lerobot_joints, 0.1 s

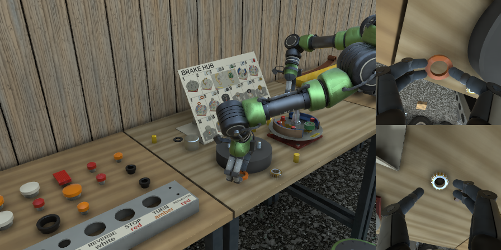R joints 12 18 61 36 -95 66, 541 -254 60, 0 -1 -100, 17 -98 0, 57, tips 0 -38 145, 12 36 147, -12 36 146. L joints 35 17 59 34 -98 55, 474 414 36, 2 -1 -100, 3 -100 1, 37, tips 0 27 127, 12 -27 130, -12 -27 130. Torso joints 837. Base. Camera 118 1201 618, 51 -75 -43, -84 -55 -5
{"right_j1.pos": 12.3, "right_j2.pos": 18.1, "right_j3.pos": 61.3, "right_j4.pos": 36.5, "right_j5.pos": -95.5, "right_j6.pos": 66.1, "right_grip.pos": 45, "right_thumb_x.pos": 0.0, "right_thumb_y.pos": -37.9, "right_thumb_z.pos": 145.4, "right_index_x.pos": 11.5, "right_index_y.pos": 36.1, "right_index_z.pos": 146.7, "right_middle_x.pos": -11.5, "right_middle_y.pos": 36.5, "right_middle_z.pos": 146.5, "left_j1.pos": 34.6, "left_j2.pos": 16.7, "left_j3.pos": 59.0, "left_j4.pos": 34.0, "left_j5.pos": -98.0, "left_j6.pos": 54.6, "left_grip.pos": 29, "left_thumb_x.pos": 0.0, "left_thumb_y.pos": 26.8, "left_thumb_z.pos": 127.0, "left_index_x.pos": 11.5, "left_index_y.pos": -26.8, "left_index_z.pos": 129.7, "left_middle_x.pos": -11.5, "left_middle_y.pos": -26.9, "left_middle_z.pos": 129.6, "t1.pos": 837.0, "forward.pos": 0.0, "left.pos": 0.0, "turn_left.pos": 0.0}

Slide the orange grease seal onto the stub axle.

{"right_j1.pos": 12.3, "right_j2.pos": 18.1, "right_j3.pos": 61.3, "right_j4.pos": 36.5, "right_j5.pos": -95.5, "right_j6.pos": 66.1, "right_grip.pos": 46, "right_thumb_x.pos": 0.0, "right_thumb_y.pos": -38.3, "right_thumb_z.pos": 145.5, "right_index_x.pos": 11.5, "right_index_y.pos": 37.0, "right_index_z.pos": 146.0, "right_middle_x.pos": -11.5, "right_middle_y.pos": 36.6, "right_middle_z.pos": 146.4, "left_j1.pos": 27.2, "left_j2.pos": 9.0, "left_j3.pos": 75.0, "left_j4.pos": 24.9, "left_j5.pos": -108.5, "left_j6.pos": 36.5, "left_grip.pos": 17, "left_thumb_x.pos": 0.0, "left_thumb_y.pos": 9.5, "left_thumb_z.pos": 117.9, "left_index_x.pos": 11.5, "left_index_y.pos": -12.7, "left_index_z.pos": 123.8, "left_middle_x.pos": -11.5, "left_middle_y.pos": -12.9, "left_middle_z.pos": 123.7, "t1.pos": 837.1, "forward.pos": 0.1, "left.pos": -0.1, "turn_left.pos": 0.0}
